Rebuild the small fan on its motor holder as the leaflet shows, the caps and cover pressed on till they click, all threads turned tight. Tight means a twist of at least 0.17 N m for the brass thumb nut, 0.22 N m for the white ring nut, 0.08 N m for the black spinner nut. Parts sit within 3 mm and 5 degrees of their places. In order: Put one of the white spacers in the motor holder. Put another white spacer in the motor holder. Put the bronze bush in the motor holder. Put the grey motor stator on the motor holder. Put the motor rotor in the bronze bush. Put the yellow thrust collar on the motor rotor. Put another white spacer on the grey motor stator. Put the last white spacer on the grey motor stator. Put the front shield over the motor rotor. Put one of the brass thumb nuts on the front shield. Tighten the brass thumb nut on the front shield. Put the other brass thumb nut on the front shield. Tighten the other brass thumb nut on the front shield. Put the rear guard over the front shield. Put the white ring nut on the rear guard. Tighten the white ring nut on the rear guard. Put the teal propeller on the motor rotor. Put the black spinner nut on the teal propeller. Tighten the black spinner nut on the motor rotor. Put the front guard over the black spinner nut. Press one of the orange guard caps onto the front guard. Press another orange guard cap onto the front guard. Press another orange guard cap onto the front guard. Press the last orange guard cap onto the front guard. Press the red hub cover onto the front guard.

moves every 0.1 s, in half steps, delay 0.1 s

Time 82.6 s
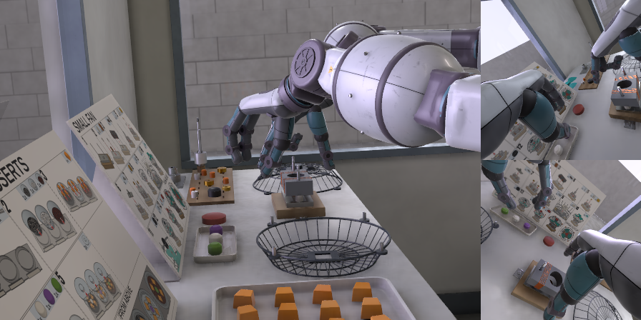C511 R525568583493600503400493495085t521486652i522629653m508555593e583514696 L503558540476594524566534433040t522472653i530412654m506412654e589528410

R459470570500492498500t500511501i500487502
R450478588499490496500t500510501i500488501e561492550
R442482599499488496500t500510500i500489500e568496555
R440482602500486498500t500511500i500490500e565494548
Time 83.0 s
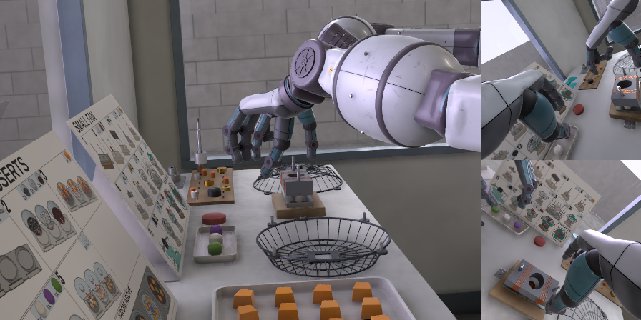C511 R516563597494600503401495489064t521499653i521613655m508555593e594512706 L503558541476594524566534433040t522472653i530412654m506412654e590528410

R442484599500488498500t500511500i500490500e558498541
R442482599498488500500t500511500i500490500e550500532
R442482599498488498500t500510500i500489500e543502527
R440482602500488498500t500510500i501489500e534500521
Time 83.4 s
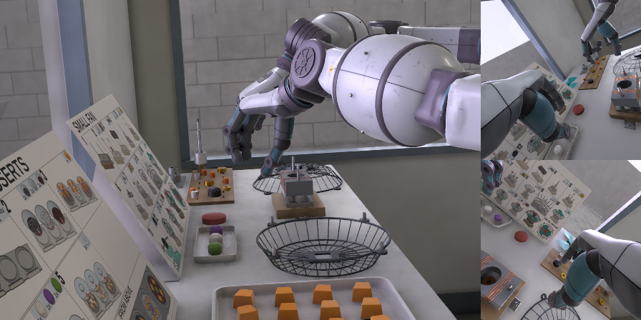C511 R504560616496600502402496480044t521513653i521600655m508555593e605512713 L503558540476594524566534433040t522472653i530412654m506412654e590528410

R440482600500488498500t500509500i501489500e527496516
R442484599500488498500t500509500i501489500
R442482599500488500500t500509500i500494500
R442484599500488500500t500510500i501494500
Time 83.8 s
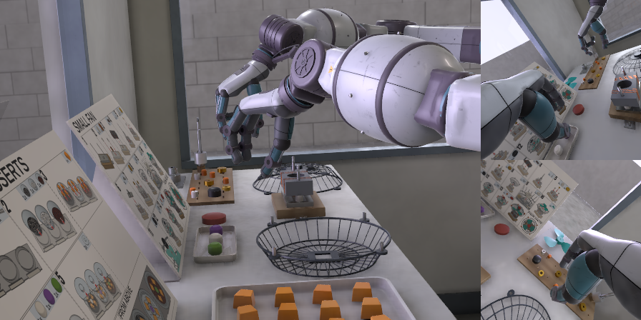C511 R492556636498600502404498472026t521524653i522586655m508554593e608512715 L503558540476594524566534433040t522472653i530412654m506412654e590528410

R442484599500488498500t500499500i500498500
R442482599500488498500t501506498i502490498m500500498e489496494
R442484597500488498500t500501500i500498500m500499500e484494491
R442482597500488500500t500504500m500500501e475494486
